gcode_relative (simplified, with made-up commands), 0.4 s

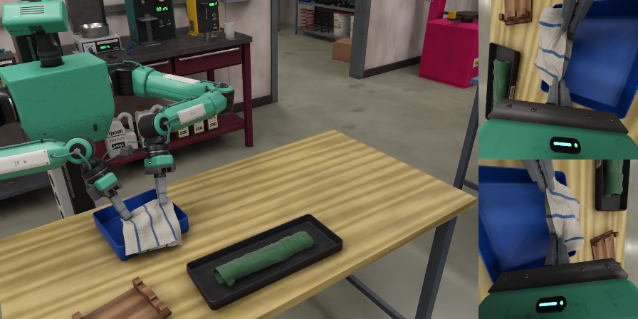R 674 -40 94, 43 25 -87, 89 0 45, 2. L 672 70 95, 44 -24 -87, -89 -1 -45, 2. Base. Camera 1592 -307 736, -72 51 -48, 60 80 -4

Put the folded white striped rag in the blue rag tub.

T1 G91 G1 X-37.8 Y-0.5 Z-32.2 A-0.2 B2.7 C0.0 S0.0
T2 G91 G1 X-37.1 Y-0.6 Z-31.8 A-0.4 B2.8 C0.0 S0.0
